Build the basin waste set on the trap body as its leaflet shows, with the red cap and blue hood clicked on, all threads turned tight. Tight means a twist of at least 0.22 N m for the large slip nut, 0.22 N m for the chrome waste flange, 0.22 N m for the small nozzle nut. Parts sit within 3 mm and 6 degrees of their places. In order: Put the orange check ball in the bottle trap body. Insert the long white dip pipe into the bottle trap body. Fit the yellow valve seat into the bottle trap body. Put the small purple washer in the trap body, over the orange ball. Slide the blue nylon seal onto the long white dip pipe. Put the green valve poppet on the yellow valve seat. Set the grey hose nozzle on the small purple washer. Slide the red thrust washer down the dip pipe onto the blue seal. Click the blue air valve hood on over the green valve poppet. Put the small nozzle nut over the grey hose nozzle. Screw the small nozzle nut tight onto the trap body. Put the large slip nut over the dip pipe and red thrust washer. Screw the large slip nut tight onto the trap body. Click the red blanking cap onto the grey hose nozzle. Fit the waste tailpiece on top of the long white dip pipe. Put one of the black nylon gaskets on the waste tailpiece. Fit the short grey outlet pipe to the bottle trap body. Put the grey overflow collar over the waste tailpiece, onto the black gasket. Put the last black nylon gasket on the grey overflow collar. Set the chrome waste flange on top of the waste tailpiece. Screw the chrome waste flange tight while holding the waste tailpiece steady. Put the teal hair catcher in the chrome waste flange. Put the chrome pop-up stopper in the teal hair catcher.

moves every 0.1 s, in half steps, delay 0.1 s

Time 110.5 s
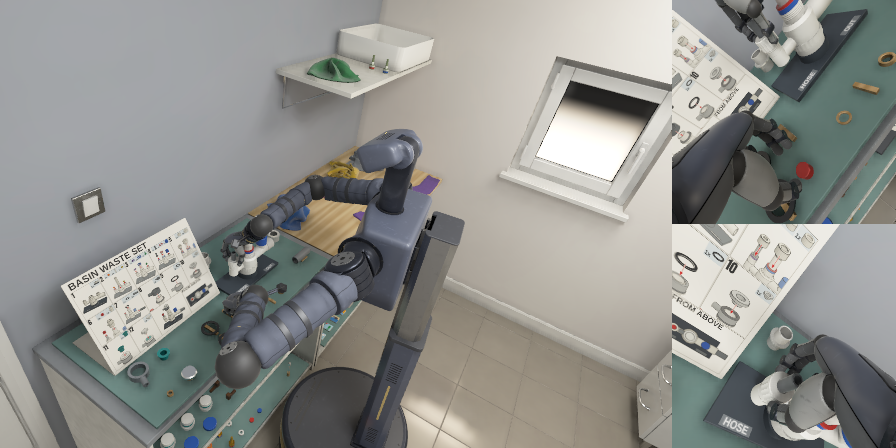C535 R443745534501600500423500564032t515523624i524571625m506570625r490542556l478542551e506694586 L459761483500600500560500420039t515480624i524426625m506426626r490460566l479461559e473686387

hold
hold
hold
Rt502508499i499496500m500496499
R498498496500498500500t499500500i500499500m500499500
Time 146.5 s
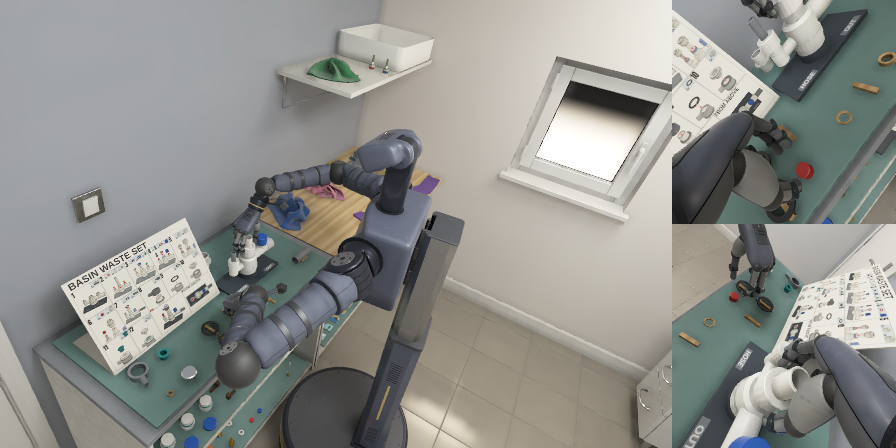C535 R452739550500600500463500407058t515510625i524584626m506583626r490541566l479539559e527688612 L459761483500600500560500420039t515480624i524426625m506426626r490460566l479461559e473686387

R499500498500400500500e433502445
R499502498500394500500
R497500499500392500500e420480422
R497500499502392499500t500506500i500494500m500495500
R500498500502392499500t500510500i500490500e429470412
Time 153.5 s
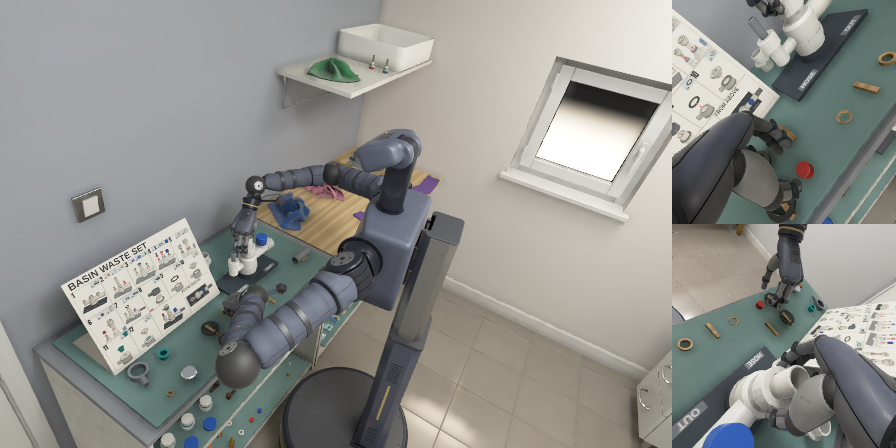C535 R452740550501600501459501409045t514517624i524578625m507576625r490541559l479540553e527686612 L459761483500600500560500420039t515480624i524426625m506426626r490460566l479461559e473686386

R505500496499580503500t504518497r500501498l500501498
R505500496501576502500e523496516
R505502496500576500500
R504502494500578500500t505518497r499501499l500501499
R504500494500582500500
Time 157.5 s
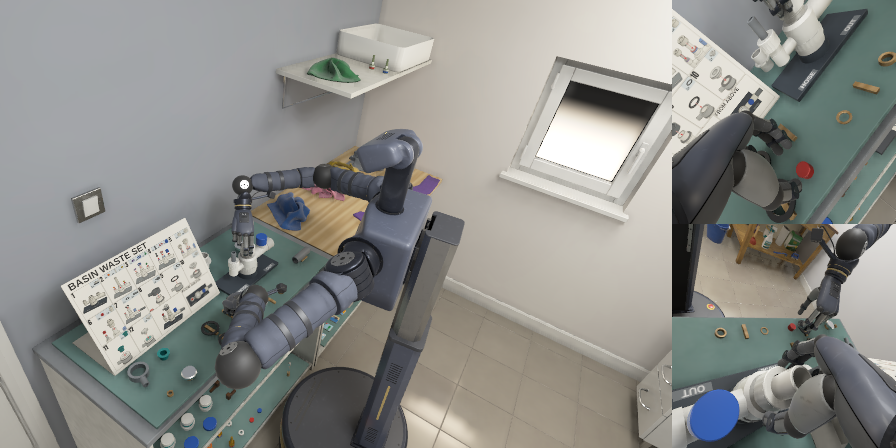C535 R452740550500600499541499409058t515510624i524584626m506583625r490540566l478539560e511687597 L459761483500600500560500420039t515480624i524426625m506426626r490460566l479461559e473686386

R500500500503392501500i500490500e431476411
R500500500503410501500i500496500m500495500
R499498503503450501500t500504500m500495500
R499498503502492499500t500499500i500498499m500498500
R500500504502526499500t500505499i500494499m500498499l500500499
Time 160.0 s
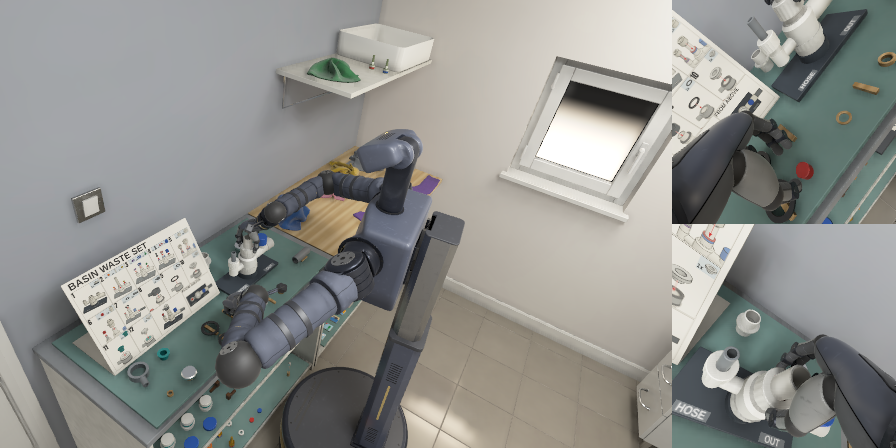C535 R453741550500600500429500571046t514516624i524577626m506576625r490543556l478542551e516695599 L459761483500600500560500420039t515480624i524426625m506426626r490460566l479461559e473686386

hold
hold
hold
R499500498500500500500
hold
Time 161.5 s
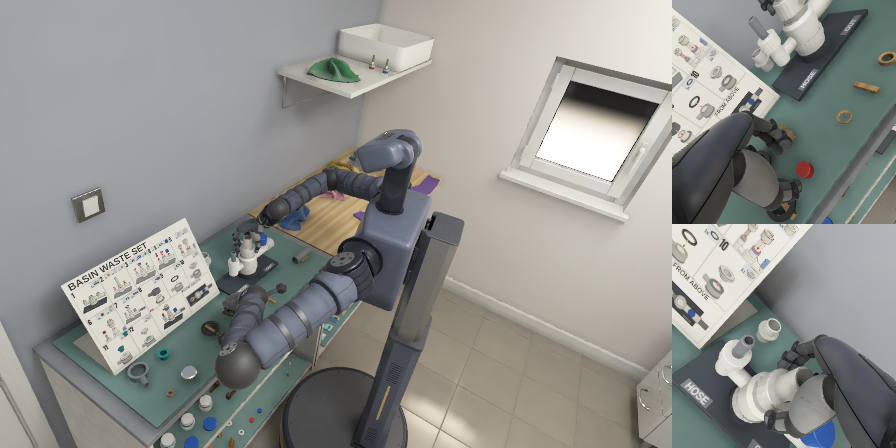C535 R452741549501600501401501512056t514511624i524583626m506582625r490543556l478542551e526690610 L459761483500600500561500420039t515480624i524426625m506426626r490460566l479461559e473686386

R501500502498404501500r500499504l501498506e537456538
R499500503498414501500r501497504l501499504
R499498503498420501500r500499505l501498503
R498498501497424499500l501499503
R499498503497426499500r500501503
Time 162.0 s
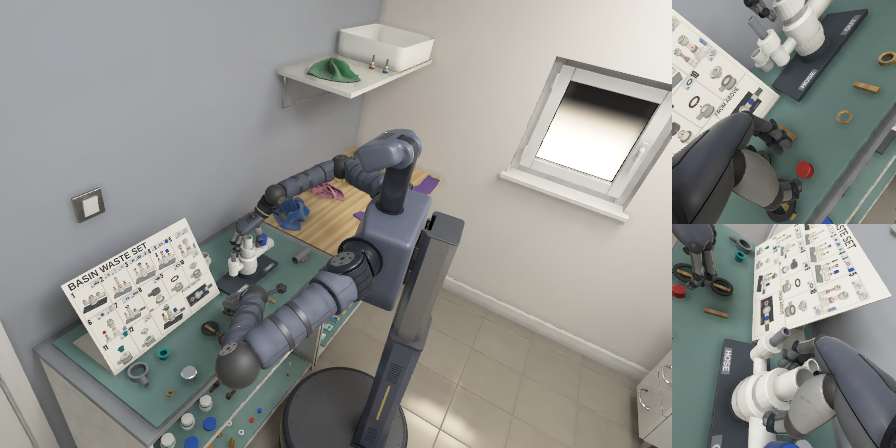C535 R453741550501600501423501436058t515510624i524583626m506583625r490540564l479539557e531681616 L459761483500600500560500420039t515480624i524426625m506426626r490460566l479461559e473686386

R498498501498424501500r500500502
R497500499498418501500r500500501l500500501e472536473
R499500498498412501500
R500500500500404500500
R498500501500398500500
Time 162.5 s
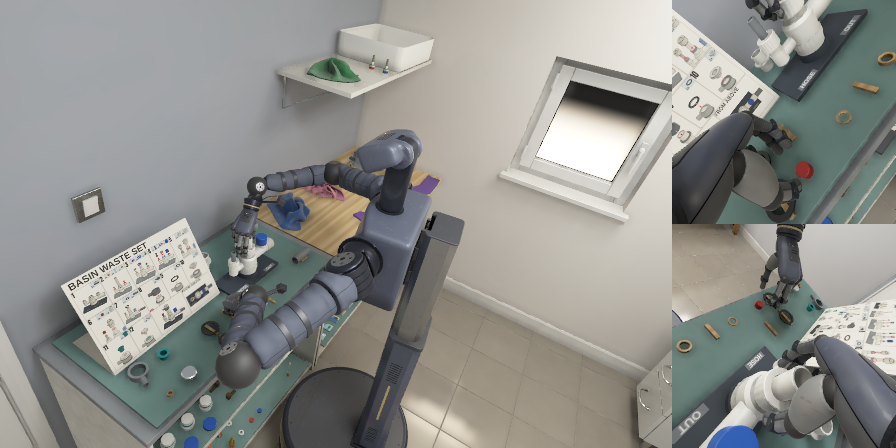C535 R452740550500600500492500400058t515510624i524583626m506583625r490540566l479539559e521688607 L459761483500600500560500420039t515480624i524426625m506426626r490460566l479461559e473686386

R499500498500394500500
R499500498502392499500t500504500i500497500m500497500e422482415
R497500499503390501500t500505500i500490500m500495500
R498498501503396501500t500505500i500495500
R500498500502430499500t500504500m500495500
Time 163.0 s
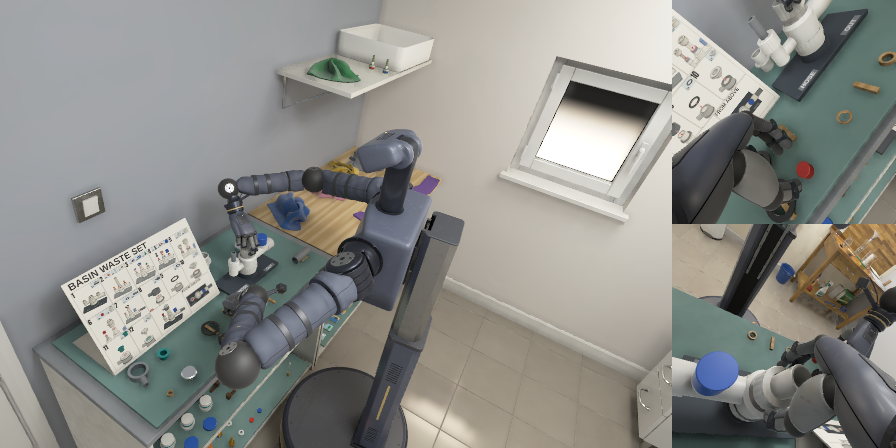C535 R452741549500600499579499439050t515514624i524579626m506579625r490540566l479539559e503685585 L458761483500600500560500420039t515480624i524426625m506426626r490460566l479461559e473686386

R499500503504470498500t500504500i499500499m500495500
R500502504503510501500t500501500i499497499m500499500
R502500504503542501500t500507499i499493499m500498499r500500499l500501499e518502536
R502500504502572499500t501514498i499490499m500494498r500500497l501500497
R499502503500596500500t502517497i499490499m500492498l501501497
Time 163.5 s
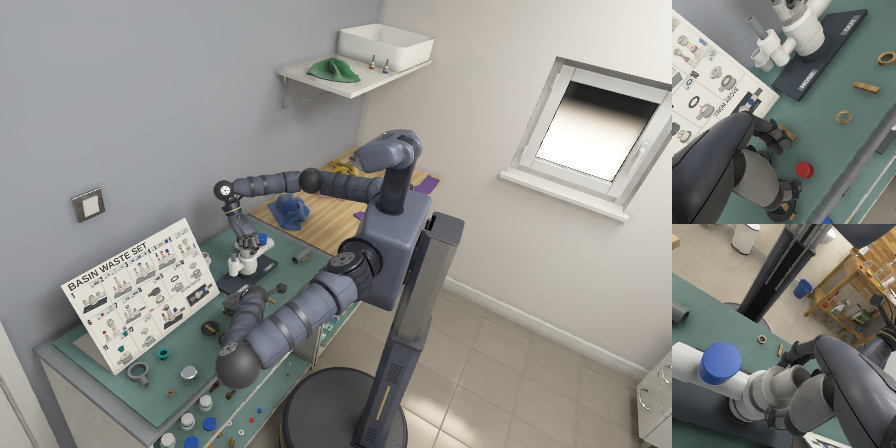C535 R452741549500600500568500427046t514516624i524578625m506577625r490540565l479539558e505685589 L459761483500600500560500420039t515480624i524426625m506426626r490460566l479461559e473686386

R502500504501608502500t502517497i499489499m500491498r500500497e572516590
R503500503501610502500r500500497l501501498
R503500501498610501500l500500498e580502578
R503500501498610501500t503517497r500500497l500500498
R504500500498600501500
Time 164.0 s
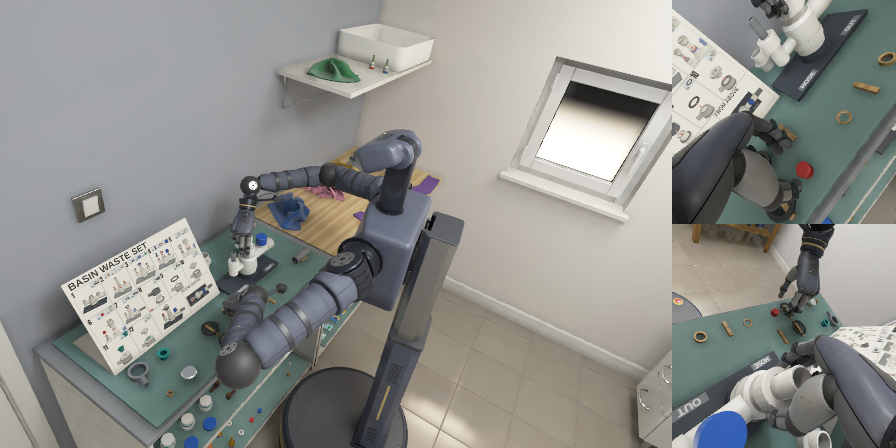C535 R452741550500600501474501403045t513516624i524577625m506576625r490540561l479540554e524687610 L459761483500600500560500420039t515480624i524426625m506426626r490460566l479461559e473686386

R504500498498586501500t504518497r500501497l500501498
R504500498500580500500
R503500497500578500500
R505502496500576500500r500501498l500501498e511508504
R505502496500576500500
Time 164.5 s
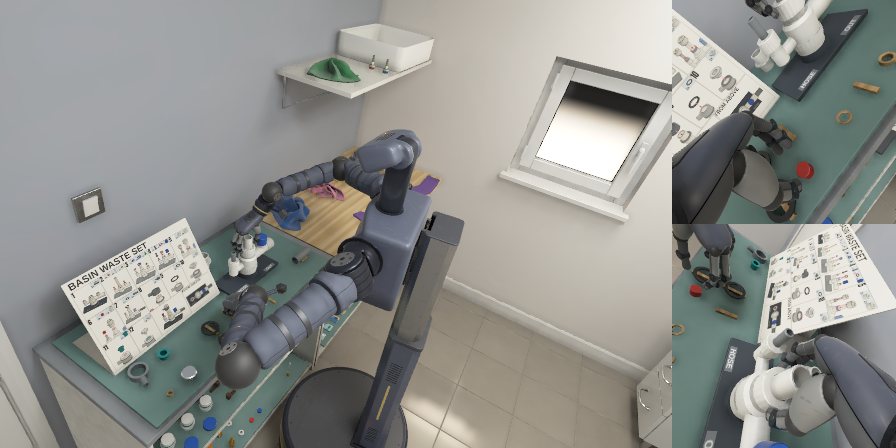C535 R452741550501600500415501448045t513516624i524577625m506576625r490541557l478541552e532685616 L458761483500600500560500420039t515480624i524426625m506426626r490460566l479461559e473686386

R504500494500584500500
R502500495501590502500t505518497r499501499
R501500493501598502500
R501500493500604500500e442530445
R498500492500608500500
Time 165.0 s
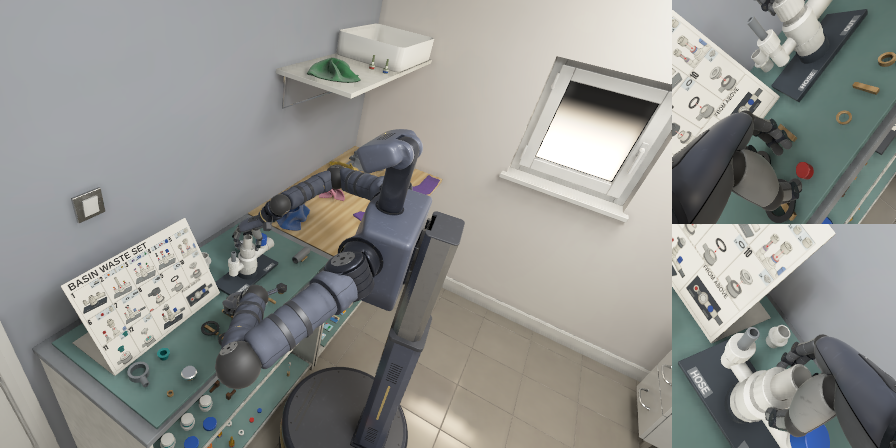C535 R453741550501600500405501531045t514516624i524577625m506576625r490542556l478542551e525693608 L459761483500600500560500420039t515480624i524426625m506426626r490460566l479461559e473686386

R498500492501606502500e432528423
R498500492503574501500e452518443
R498500492502530499500
R497500493500506500500
hold
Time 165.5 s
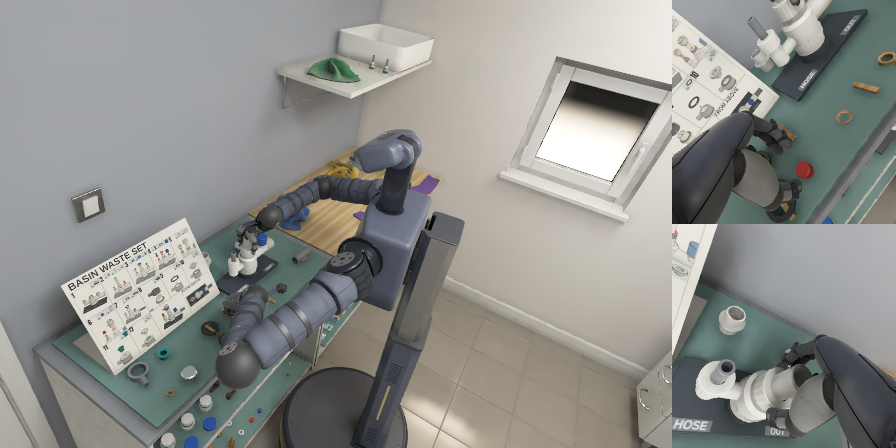C535 R453741550500600500434500575045t513516624i524577626m506576625r489542556l478542551e515697597 L459761483500600500560500420039t515480624i524426625m506426626r490460566l479461559e473686386

R500500500500500500500t507518497r500501500
R499500498
hold
hold
Rt504517497m500493498
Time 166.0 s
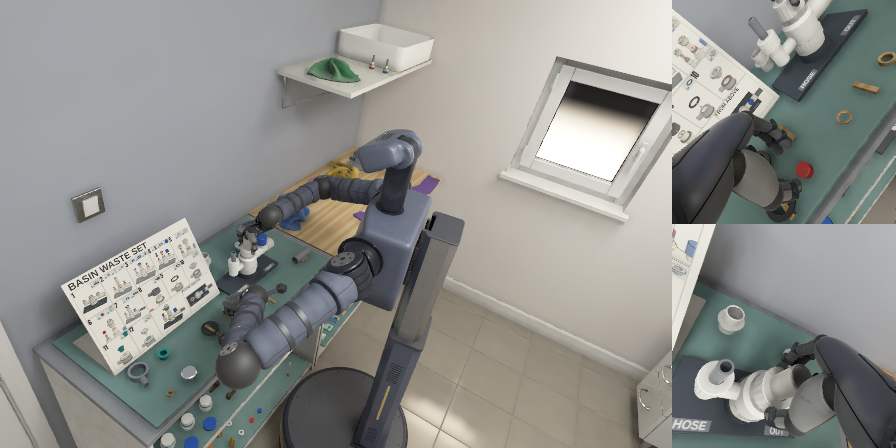C535 R453741550501600501434500575045t515516624i524577626m506575625r490543556l478542551e515697597 L459761483500600500560500420039t515480624i524426625m506426626r490460566l479461559e473686386

R497500493t502508499i500496499m500497499
R496500491498498501500t499500500i500501500m500501500
R497500493498478501500t500498500i500502500m500502500
R498500495498452501500t501497500i500502500m500502500
R499500498500426500500t501496500i500503500m500502500
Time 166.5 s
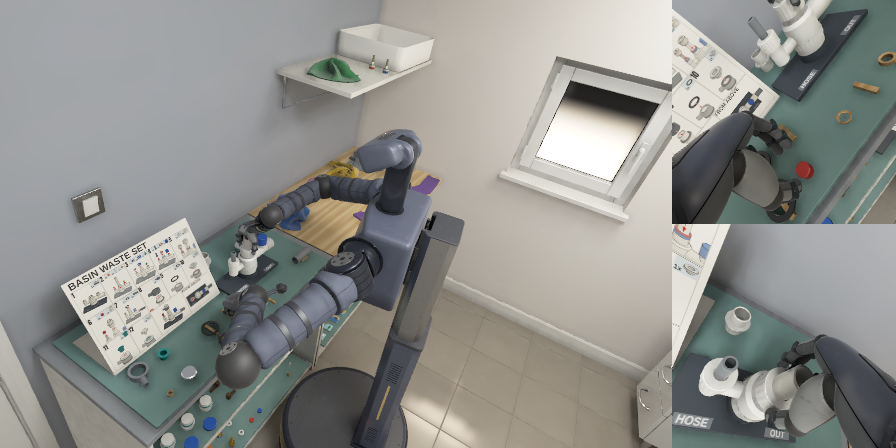C535 R452741549501600500422500563050t515514624i524579625m506579625r490543556l478542551e518696601 L458761483500600500560500420039t515480624i524426625m506426626r490460566l479461559e473686386

R502500499500406500500t500496500i500504500m500504500r500499502l500499502e555470563
R503498501498398501500m501504500r500497504l500499503
R501498502498398501500r500498506l501498506
R501498502498406501500r500499504l500499504e541460541
R501498502498414501500l500500502
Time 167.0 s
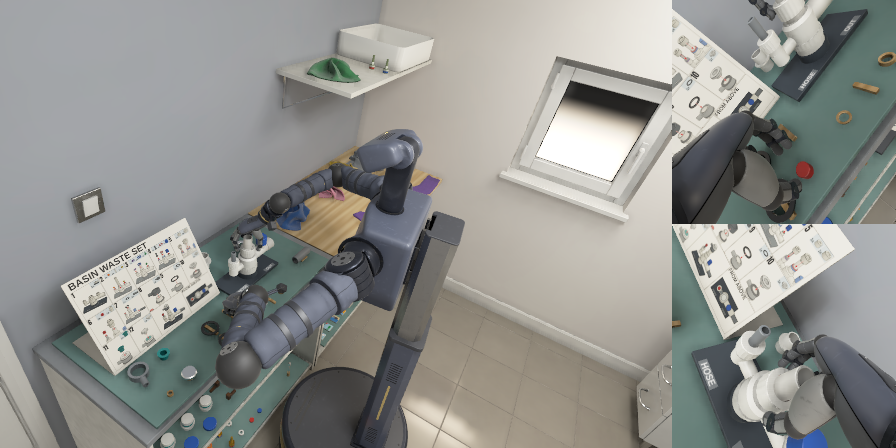C535 R453741550501600501402501478058t515510624i524583625m506583625r490540562l478540556e530687614 L459761483500600500561500420039t515480624i524426625m506426626r490460566l479461559e473686386

R499498503498420501500r500500502l500500502e508466514
R498498501496424502500
R498498501496426502500r500500502
R498500501498424501500r500500502l501500502
R498500501500420500500r500500502
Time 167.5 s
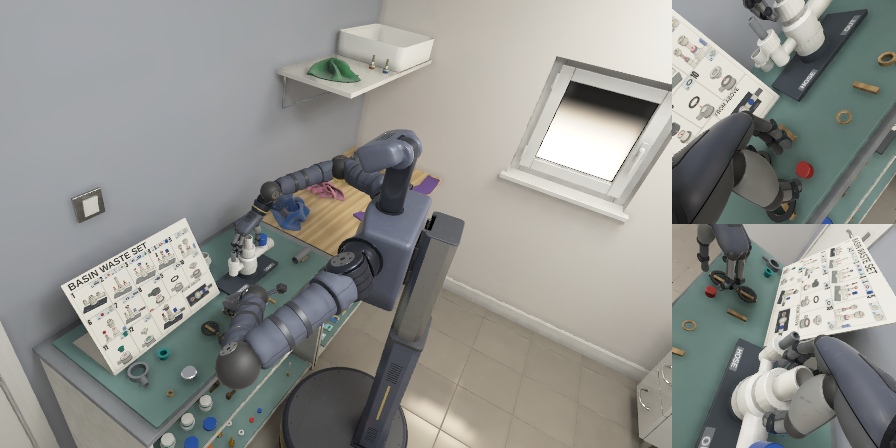C535 R452741550500600500442500419058t515510624i524583625m507583625r490540564l478540558e529683615 L459761483500600500560500420039t515480624i524426625m506426626r490460566l479461559e473686386

R498500501500414500500t500506500i500495500m500495500
R499500498500406500500
R499500498500408500500i500495500m500495500
R499498498500440500500t500504500i500495500m500495500l500499500
R500498500500480500500t500499500i500499500m500498500
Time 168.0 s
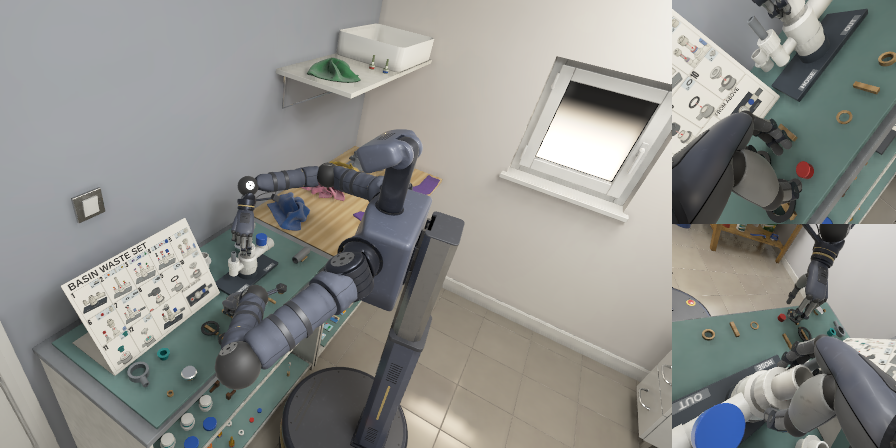C535 R452741550500600500510500401049t515514624i524579626m507578625r490540566l479540559e519687605 L458761483500600500561500420039t515480624i524426625m506426626r490460566l479461559e473686386

R501498502500518500500t500507499i500498499m500498499
R501500502502546499500t500514498i499495499m500496498r500500497l501500497
R501502502502574499500t501519497i499492499m500493498
R503500501500590500500t502517498r500500497e557488549
R502500499499590503500t502517498i499490499m499492499r500500497l501501497
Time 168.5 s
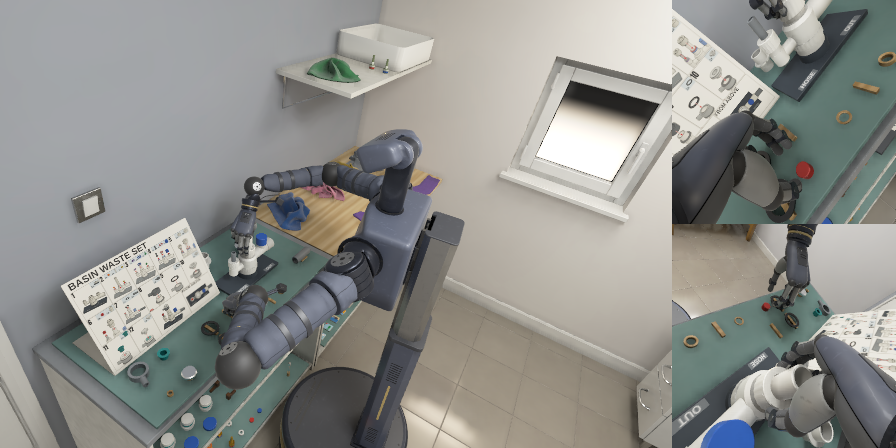C535 R452741550501600500465501406046t514516624i524578625m507577625r490540563l479539557e526686612 L459761483500600500560500420039t515480624i524426625m506426626r490460566l479461559e473686386

R502500499500582500500
R501500497500578500500r500500497
R501502497500576500500t503517497m500492498r500501497l500500498e512500508
R503502497500576500500
R503502497500580500500
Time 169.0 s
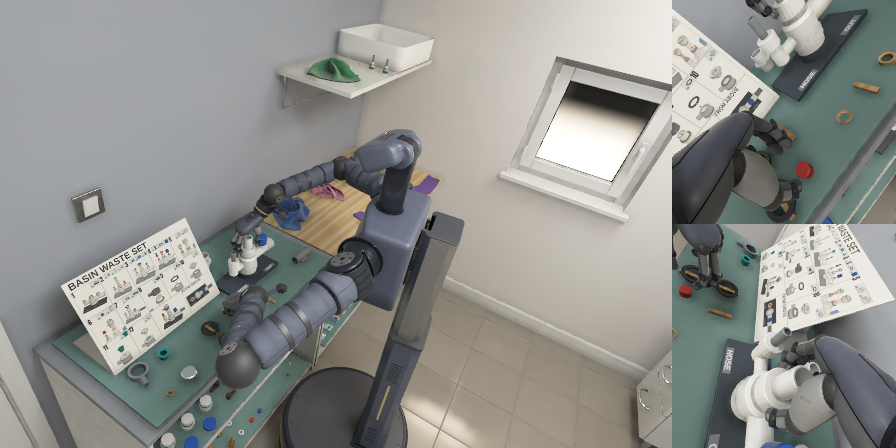C535 R452741550500600500411500455046t513516624i524577625m506576625r490541559l479540553e532685616 L459761483500600500560500420039t515480624i524426625m506426626r490460566l479461559e473686386

R501502497500588500500t504518497r500501498l500501498
R500500496500596500500
R500500496502602499500
R500502496502604499500r500501499l500501499e437530439
R499500494502606499500
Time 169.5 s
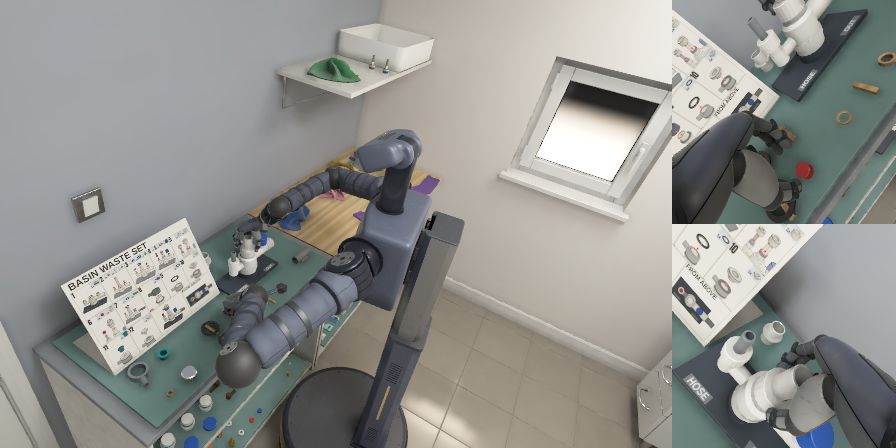C535 R452741550500600499409500542046t513516624i524577625m506576625r490542557l478541551e522693606 L459761483500600500560500420039t515480624i524426625m506426626r490460566l479461559e473686386

R499500494502590499500
R500500496502550499500
hold
Rt506517497
R498500496
